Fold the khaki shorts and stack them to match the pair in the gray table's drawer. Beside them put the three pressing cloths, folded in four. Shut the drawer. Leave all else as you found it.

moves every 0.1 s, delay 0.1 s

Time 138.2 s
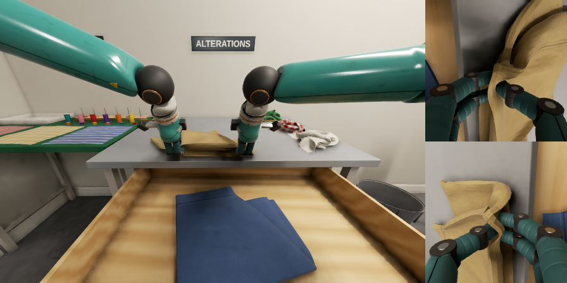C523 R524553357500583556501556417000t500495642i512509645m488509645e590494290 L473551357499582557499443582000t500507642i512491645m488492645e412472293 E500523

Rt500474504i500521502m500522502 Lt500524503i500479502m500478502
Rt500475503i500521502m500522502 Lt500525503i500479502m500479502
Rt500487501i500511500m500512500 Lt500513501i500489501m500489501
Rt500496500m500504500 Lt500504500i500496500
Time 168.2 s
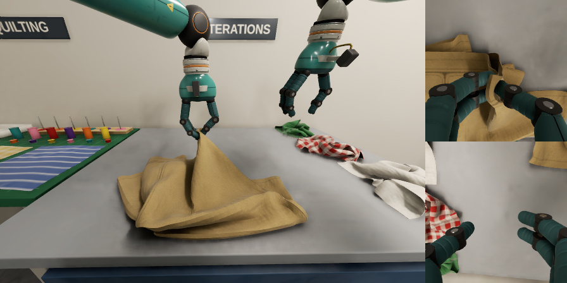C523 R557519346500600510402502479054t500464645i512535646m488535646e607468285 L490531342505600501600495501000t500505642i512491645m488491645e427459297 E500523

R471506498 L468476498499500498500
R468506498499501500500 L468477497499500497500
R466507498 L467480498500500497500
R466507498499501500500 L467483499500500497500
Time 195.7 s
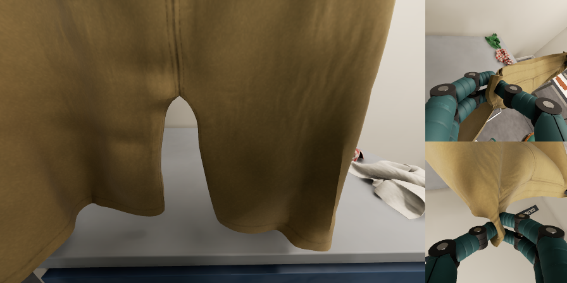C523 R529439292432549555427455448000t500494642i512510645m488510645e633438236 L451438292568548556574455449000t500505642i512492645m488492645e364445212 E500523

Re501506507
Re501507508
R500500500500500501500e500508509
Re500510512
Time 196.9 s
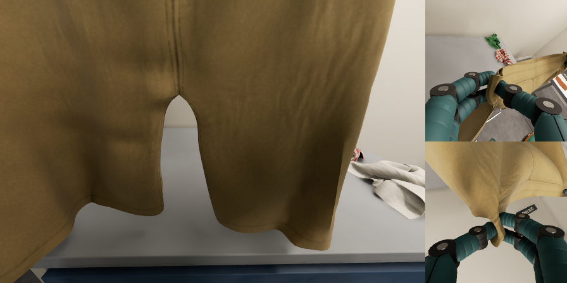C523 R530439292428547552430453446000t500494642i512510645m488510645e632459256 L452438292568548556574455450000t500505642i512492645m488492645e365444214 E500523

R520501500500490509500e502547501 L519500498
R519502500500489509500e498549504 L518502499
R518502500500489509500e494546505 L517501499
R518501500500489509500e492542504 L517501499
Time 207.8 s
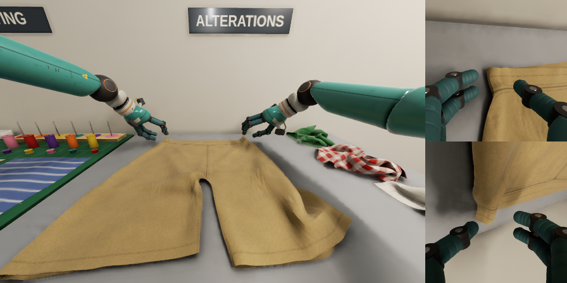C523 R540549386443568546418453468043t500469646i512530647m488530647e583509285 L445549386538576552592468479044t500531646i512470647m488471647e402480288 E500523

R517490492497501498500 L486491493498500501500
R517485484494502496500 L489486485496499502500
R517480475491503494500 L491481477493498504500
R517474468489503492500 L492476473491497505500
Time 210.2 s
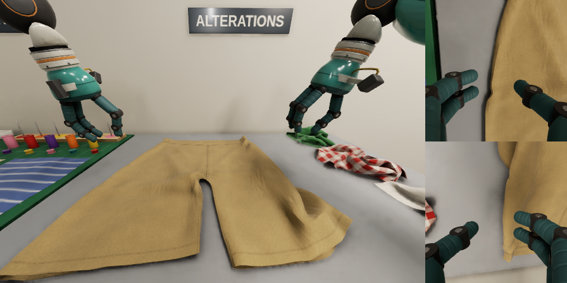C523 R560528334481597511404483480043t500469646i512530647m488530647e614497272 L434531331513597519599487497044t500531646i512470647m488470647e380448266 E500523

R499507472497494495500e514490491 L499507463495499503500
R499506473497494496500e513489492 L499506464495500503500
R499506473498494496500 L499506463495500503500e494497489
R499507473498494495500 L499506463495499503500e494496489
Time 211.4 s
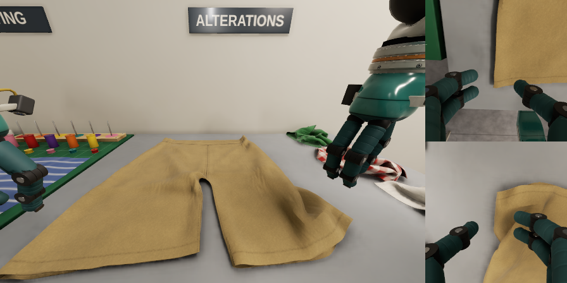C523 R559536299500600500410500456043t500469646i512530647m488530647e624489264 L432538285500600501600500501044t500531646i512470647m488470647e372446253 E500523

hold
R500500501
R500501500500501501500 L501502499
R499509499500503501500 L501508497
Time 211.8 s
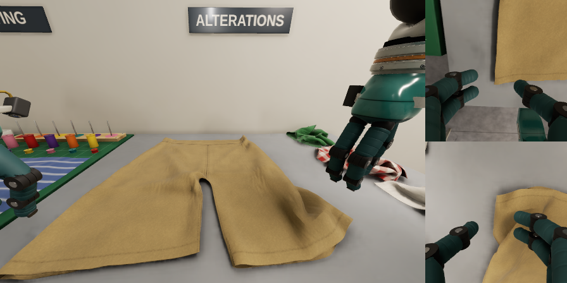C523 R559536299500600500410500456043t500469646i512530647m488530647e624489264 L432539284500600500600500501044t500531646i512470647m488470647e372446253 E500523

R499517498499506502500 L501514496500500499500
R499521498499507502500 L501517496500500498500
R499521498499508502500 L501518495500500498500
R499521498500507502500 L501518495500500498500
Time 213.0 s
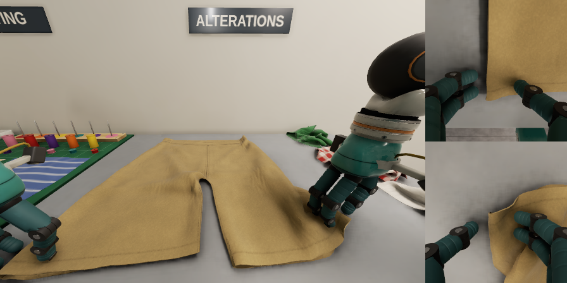C523 R557558298495600499404495472043t500469646i512530647m488530647e623500259 L435557281504600500600496501044t500531646i512470647m488470647e375455261 E500523

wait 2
Rt500501500m500500501
Rt500504499i500498500m500497500 Lt500496499i500503500m500503500
Rt500503500i500497500 Lt500491498i500507499m500507499
Rt500505499i500497500m500497500 Lt500483495i500513497m500513497
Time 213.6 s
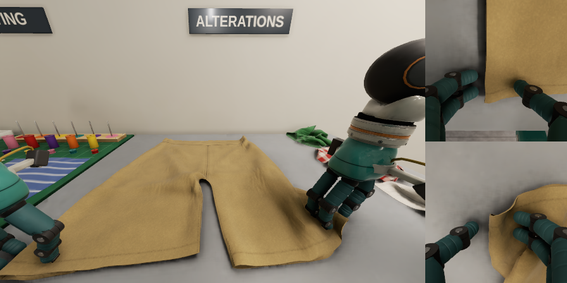C523 R557558298495600499404495471040t500471645i512528646m488528646e623501259 L435558281504600500600496501042t500529645i512470646m488471646e375455262 E500523

Rt500511497i500492498m500491498 Lt500477492i500518495m500519495
Rt500502500i500498500m500498500 Lt500505502i500499501m500498501
Rt500497501i500501501m500500501 Lt500513505i500493503
Rt500498501i500502501m500501501 Li500492503m500491503
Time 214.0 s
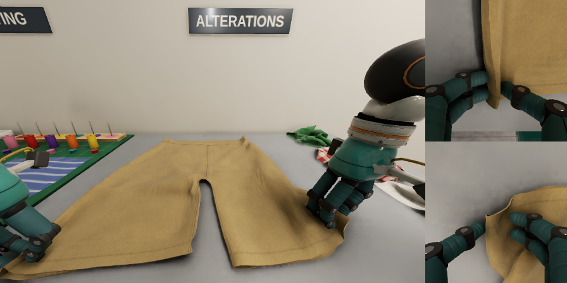C523 R557558298495600499404495471029t500477644i512524645m488524645e623501259 L435558281504600500600496501019t500517642i512481644m488481645e375455262 E500523

Rt500503500i500498500m500498500 Lt500505502
Rt500509498i500495499m500495499
Rt500501500i500499500m500499500 Lt500493498i500502500m500502500
Rt500507498i500494499m500493499 Lt500488497i500507499m500507499
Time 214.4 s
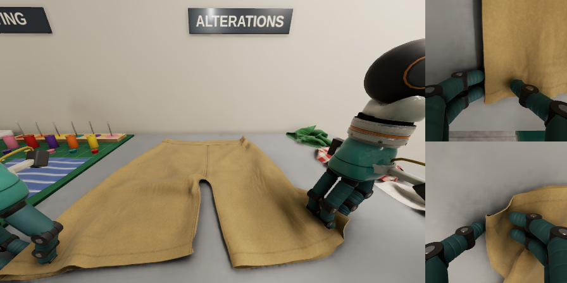C523 R557558298495600499404495471025t500480644i512522645m488523645e623501259 L435558281504600500600496501032t500526646i512477646m488477646e375455262 E500523

Rt500498501i500502501m500501501 Lt500485495i500510498m500510498
Rt500502500i500499500m500499500 Lt500490497
Rt500504500i500497500m500497500 Lt500496499i500504499m500504499
Rt500505499 Lt500500501i500501500m500501500
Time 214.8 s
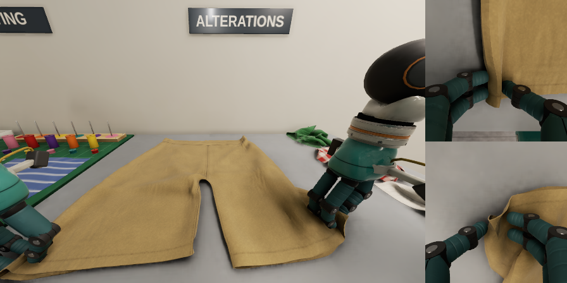C523 R557558298495600499404495471023t500481644i512521645m488522645e623501259 L435558281504600500600496501010t500512642i512486644m488486644e375455262 E500523

Rt500509498i500493499m500493499 Lt500503502i500499501m500499501
Rt500509497i500492498m500492498 Lt500505503i500497502m500497502
Lt500506503i500496502m500496502
Rt500505498i500494499m500493499 Lt500504501
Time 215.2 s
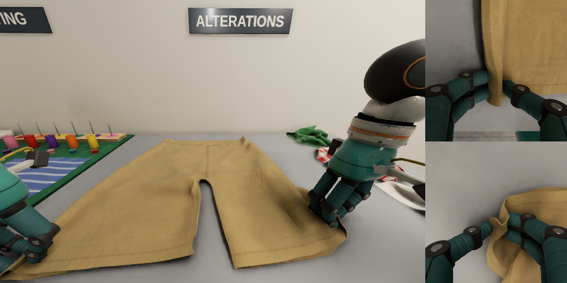C523 R557558298495600499404495471008t500490642i512515644m488516644e623501259 L435558281504600500600496501014t500516644i512484645m488484645e375455261 E500523

Rt500503500 Lt500498499i500501500m500501500
Rt500504499i500496499m500495499 Lt500493498i500505499m500505499
Rt500507498i500494499m500493499 Lt500486495i500510497m500510497
Rt500506498i500495499m500494499 Lt500482492i500514495m500514495
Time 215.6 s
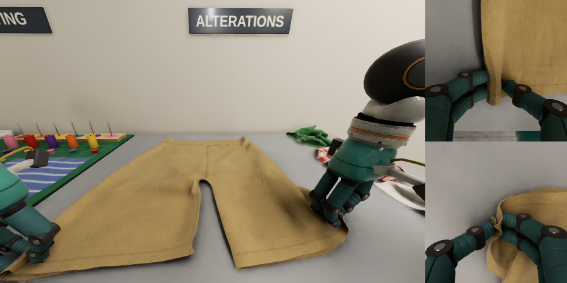C523 R557558298495600499404495471003t500492642i512511644m488513644e623501259 L435558281504600500600496501011t500514644i512486646m488485646e375455261 E500523

Rt500504499i500497500m500496500 Lt500487494i500511496
Rm500495499 Lt500493498i500507498m500507498
R501501500 Lt500494498i500505498m500506498
Rt500507497i500495498m500493498 Lt500492497i500507498m500508497
Rt500515492i500489495m500487495 Lt500483491i500514494m500515493
Rt500520489i500485493m500483493 Lt500482490i500515493m500516493
Ri500485493 Li500516493m500517493
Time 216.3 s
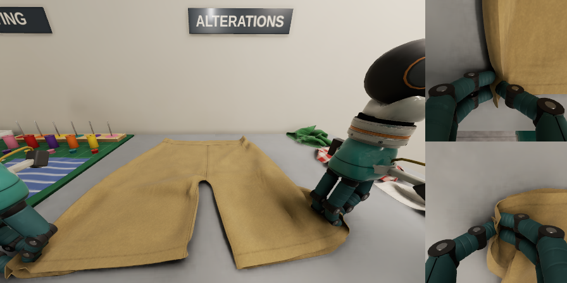C523 R557558298495600499404495471000t500493642i512509644m488511645e623501259 L435558281504600500600496501000t500506642i512491644m488490645e375455261 E500523

Rm500483493
Lt500482490m500517492
Rt500519489
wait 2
R506489498498503506500 L498497501500500498500m500517492
R512476496497505512500 L495492501501500496500i500517492
R515470495497505515500i500484493 L495490501501500495500
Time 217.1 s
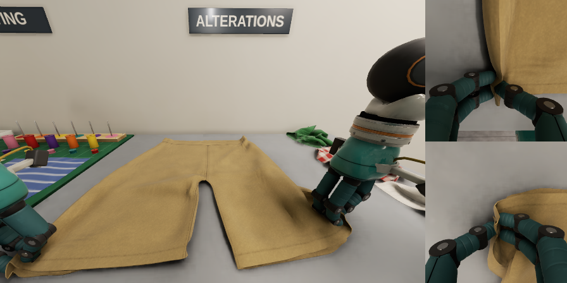C523 R559555297489599497404489475000t500494642i512509644m488511645e628496255 L434557281506600500600494501000t500506642i512491645m488491645e373454258 E500523

R514471494497505515500 L494491500500500496500
R514473495497505514500 L495492501500500496500
R513474496497505514500 L495492501500500496500t500481489
R513478496498505512500 L495494501
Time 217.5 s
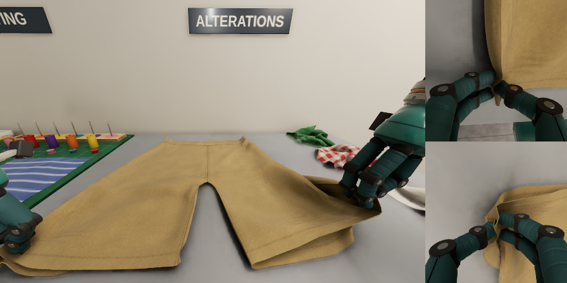C523 R564542295468594495407467483000t500494642i512509644m488511645e636486243 L432553282513599501599487501000t500506642i512492645m488491645e370452251 E500523

R512481495498505510500 L495496500500500498500
R511484496499504509500 L495498499
R512485496499504508500 L495499499
R512486496499504508500 L496499499
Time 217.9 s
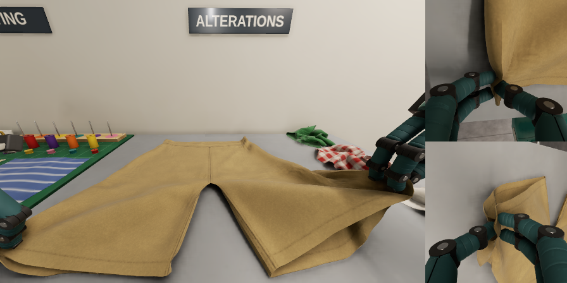C523 R569534293453588496412453490000t500494642i512510645m488511645e640477234 L430551282515599501599485501000t500506642i512492645m488491645e369451248 E500523

R511486497499503508500 L496499499
R511486497499503508500 L496499499
R511487496500504507500 L495499499
R509490495500504506500 L496499499
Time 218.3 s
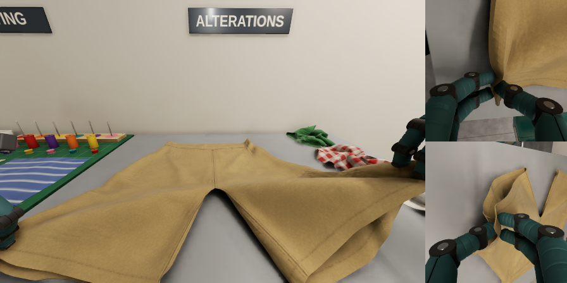C523 R574527292443582497418443496000t500494642i512510645m488511645e642473226 L428551281515599501599485501000t500506642i512492645m488491645e368451245 E500523

R507494494499503505500 L496500498
R503502492499502501500 L497501498500500501500
R499510491500501498500 L498502498
R497515490500500496500e500497497 L499503497500500501500
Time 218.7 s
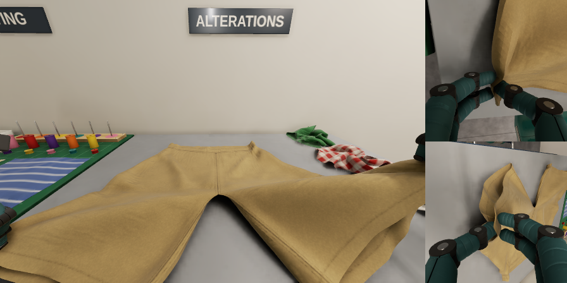C523 R576527289439579500421439499000t500494642i512510645m488511645e642473221 L427551281514599501599486501000t500506642i512492645m488491645e367451244 E500523

R495518489500500494500e500493499 L499503496
R494520489500500493500e500493501 L499503496500500501500
R494521489500500494500e499495502 L499504496
R494521489500500494500 L499504496499500501500
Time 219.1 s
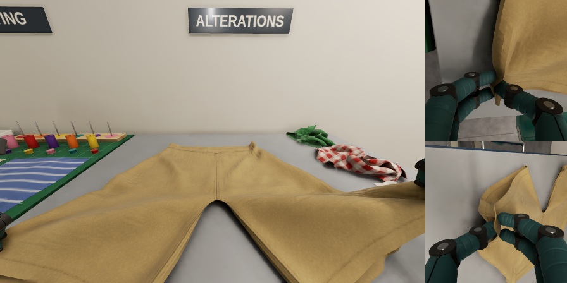C523 R574534284446584500416446499000t500494642i512509645m488511645e642470221 L426552279513599501599487501000t500506642i512492645m488491645e367451245 E500523

R494520490500500493500 L499503497500500501500
R494521491500500492500 L499504496500500501500
R494521492500500492500 L499504496500500501500
R493521493500500491500 L499503496
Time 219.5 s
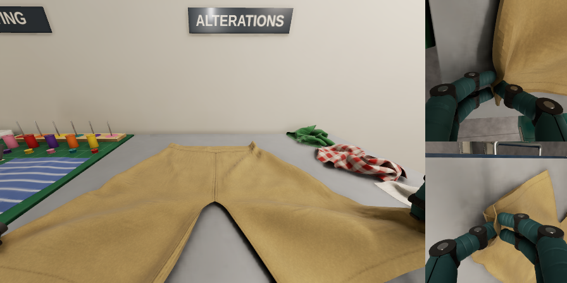C523 R571544280456590500410456499000t500494642i512509645m488511645e642471225 L426554278512599500599488501000t500506642i512492645m488491645e367452245 E500523

R493520493499500491500 L499503497500500501500
R494520494500500491500 L499504497
R494519494500500492500 L499504496500500501500
R496511496500500495500m500483492
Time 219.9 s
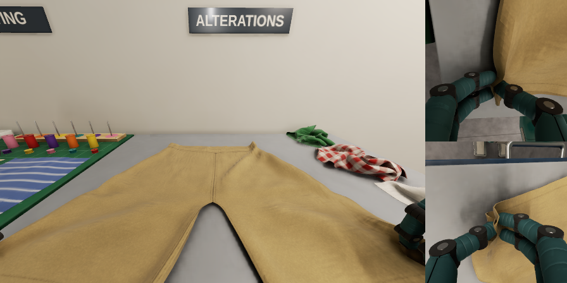C523 R569553277468595500405468499000t500494642i512509644m488511645e641480229 L425555276511599500599489501000t500506642i512492645m488491645e367452245 E500523

hold
R500500500
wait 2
Rt500511494i500491496m500490495
R501500500t500495500i500504500m500502499
Rt500484503i500513502m500511502
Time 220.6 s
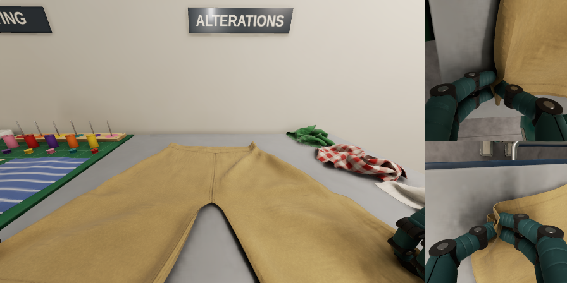C523 R568555276471596500404471499000t500494642i512509645m488511645e640481229 L425555276510599500599490501000t500506642i512492645m488491645e367452245 E500523

R501499500t500481503i500514502m500513502
R501499500
R502499500t500494501i500505501m500505501
R503499500
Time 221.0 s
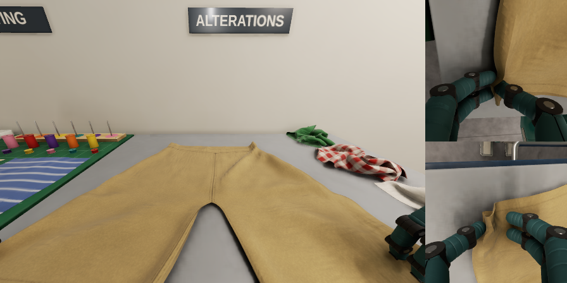C523 R569555276471596500404471499030t500476645i512522646m488523646e641480229 L425555276510599500599490501000t500506642i512492645m488491645e367452245 E500523

R504499500t500496500i500505500m500505500
R506498501t500494500i500507500m500507500
R509496501t500494500
R511495501
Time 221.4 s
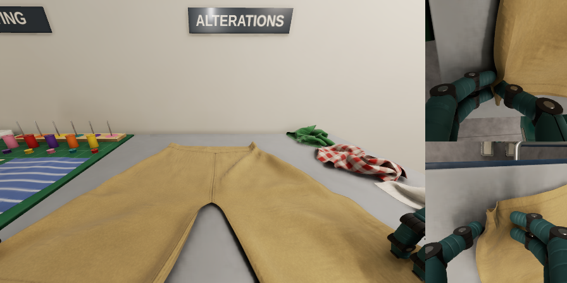C523 R571554277471596499404471499039t500471645i512528647m488528647e641477228 L425555276510599500599490501000t500506642i512492645m488491645e367452245 E500523

R512495502
R510494505501501499500
R506491507
R499486514501501497500
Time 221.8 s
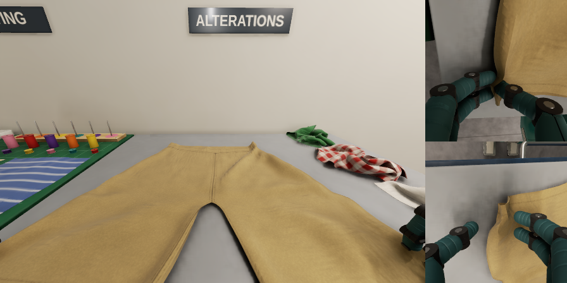C523 R575551278471596500404471500044t500469645i512530647m488530647e641471227 L425555276510599500599490501000t500506642i512492645m488491645e367452245 E500523

R493482520501502494500
R487480525502503493500
R484478528502503493500
R483477528502503492500
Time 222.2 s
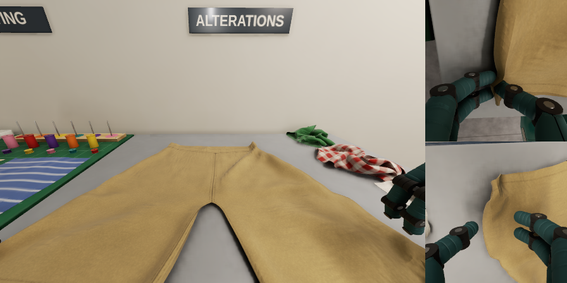C523 R572543287480598503402479502044t500469645i512530647m488530647e639479238 L425555276510599500599490501000t500506642i512492645m488491645e367452245 E500523

R484477528502503492500
R484477529502503493500
R483478529502503493500
R482479529503503493500
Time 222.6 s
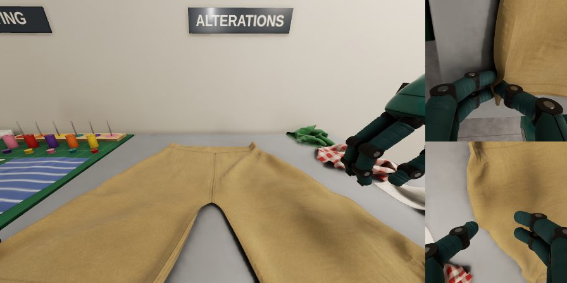C523 R565533300491599507401491506044t500469645i512530647m488530647e630486257 L425555276510599500599490501000t500506642i512492645m488491645e367452245 E500523

R482480530503503494500
R482484531502504496500e476493535
R481489532502504498500e477490531
R479491533502504500500e476495527
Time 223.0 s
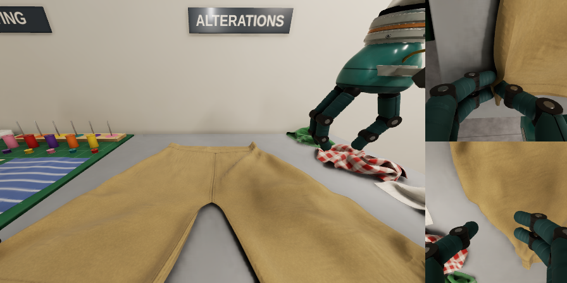C523 R557525314500599511401498511044t500469645i512530647m488530647e619484272 L425555276510599500599490501000t500506642i512492645m488491645e367452245 E500523

R478493533503504501500e476494524
R479493533503504501500e477489523
R480494533503504501500e476492522
R479493534503505501500
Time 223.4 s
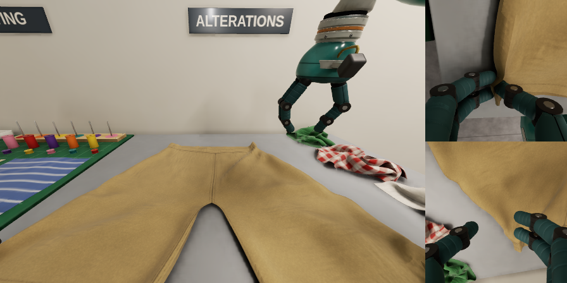C523 R548522328500599514402497517044t500469645i512530647m488530647e608481283 L425555276510599500599490501000t500506642i512492645m488491645e367452245 E500523

R479493534503505501500
R479494533502504500500
R479494533502504500500
R479493534503504501500
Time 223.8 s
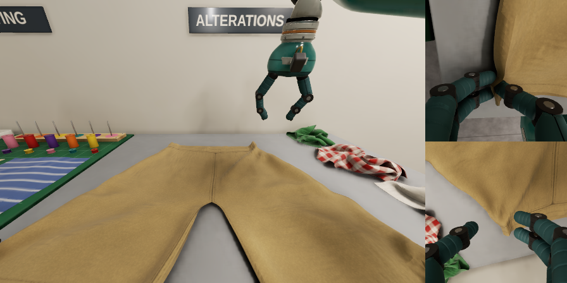C523 R539520343500599517403496524044t500469645i512530647m488530647e595479291 L425555276510599501599490501000t500506642i512492645m488491645e367452245 E500523

R481494531503504501500
R488496519
R496498506
hold
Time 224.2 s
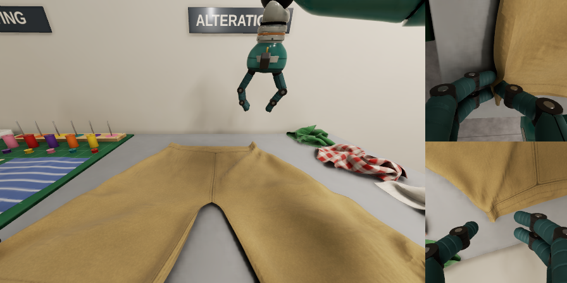C523 R532517354500598519404495528044t500469645i512530647m488530647e587478295 L425555276510599500599490501000t500506642i512492645m488491645e367452245 E500523

hold
L500500500
L501500501500501500500 B500500501
L503500502 B500501504
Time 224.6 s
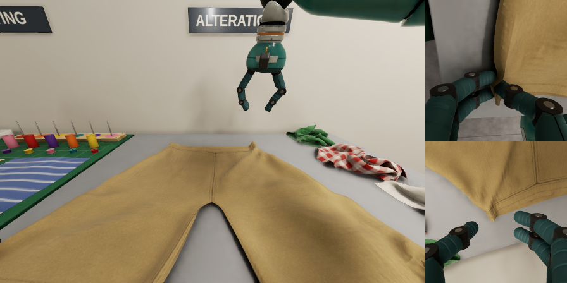C523 R532517354500598520404495528044t500469645i512530647m488530647e587478295 L425555276510599500599490501000t500506642i512492645m488491645e367452245 E500523

L505500504500501500500 B500502507
L507500505500502500500 B499502509
L509500507500503500500 B499503512
L511500508500503500500e507500517 B500503514
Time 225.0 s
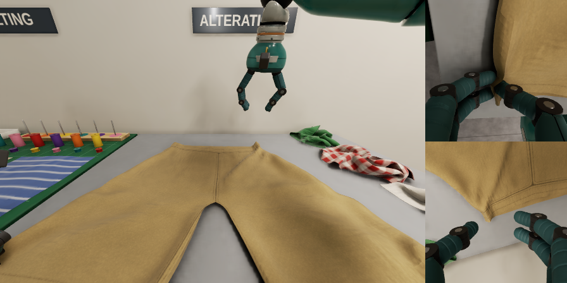C523 R532517354500598520404495528044t500469645i512530647m488530647e586478295 L428555278510599500599490498000t500505642i512492645m488491645e368453249 E500523

L512500509500503500500e509499519 B500503516
L514500510500504500500 B500504518
L515501509500504500500 B500505520
L516499510500504500500 B500505521
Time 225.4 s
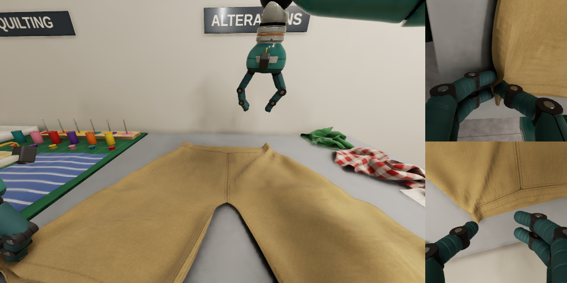C523 R532518354500598519404495528044t500469645i512530647m488530647e586478295 L434555282510600499599490493000t500505642i512492645m488491645e372453257 E500523

L517500510500504500500 B499505521
L519500511500505500500 B499505522
L519500510500505500500 B500505523
L519500509500505500500 B500505523
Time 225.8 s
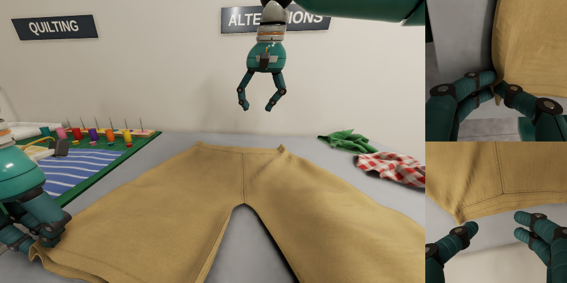C523 R532517354500598520404495528044t500469645i512530647m488530647e586478296 L442555286510600499599490486000t500505642i512492645m488491645e378455266 E500523

L519500510500504500500 B500505523
L519500509500504500500 B500505522
L518500508500504500500 B500505521
L517500508501504500500e515500515 B499505520
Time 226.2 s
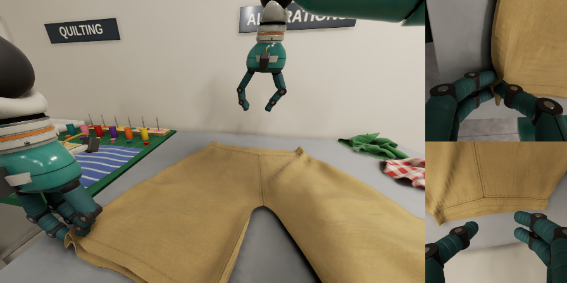C523 R532517354500598520404495528044t500469645i512530647m488530647e586478295 L450555290509600498597490480000t500505642i512492645m488491645e384456273 E500523

L516500507500504500500 B499504518
L514500505500504500500 B500504516
L512500504500503499500 B500503514
L510500505500502499500 B500503512
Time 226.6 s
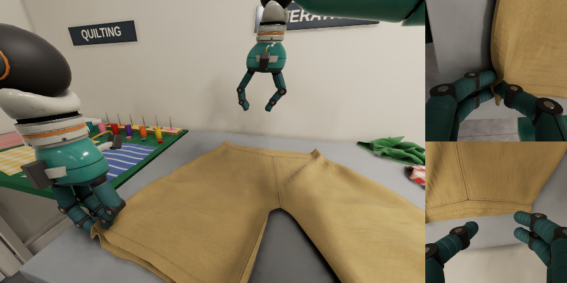C523 R532517354500598520404495528044t500469645i512530647m488530647e586478295 L457555293509600497596490474000t500505642i512492645m488491645e389456279 E500523

L508500503500502500500 B500502510
L506500502 B500502507
L504500501500501500500 B500501505
hold
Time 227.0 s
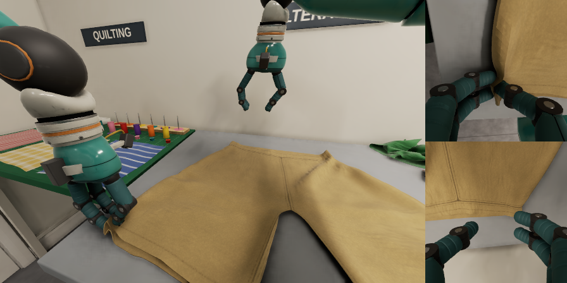C523 R532517354500598520404495528044t500469645i512530647m488530647e587478295 L460555294510599497595490472000t500505642i512492645m488491645e392457281 E500523

hold
hold
L500500500
R500502500 L500499500
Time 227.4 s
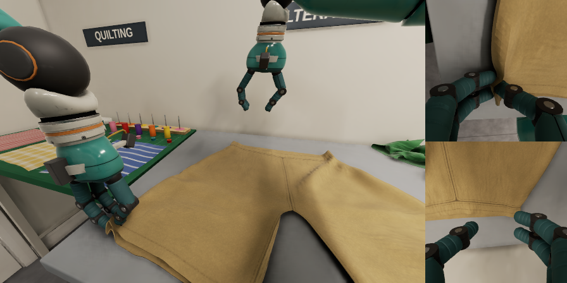C523 R532517354500598520404494528044t500469645i512530647m488530647e587478295 L460555294510599497595490471000t500505642i512492645m488491645e392457281 E500523

R500507500e499512502 L500498500e498502500
R500513500499500500500e498522504 Le496505500
R500517499e498528505 Le494509500
R499515500e499527505 L500498501e494509499
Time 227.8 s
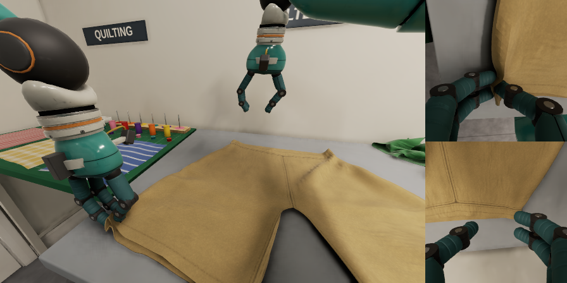C523 R532518354500598518404495528044t500469645i512530647m488530647e586482296 L460552294510599497595490471000t500505642i512492645m488491645e391456282 E500523

R499516500e499528505 Le494511499
R500516500e499528506 Le494512499
R500515500e499527505 L500500500e494512498
R500513500e499524504 Le495511498
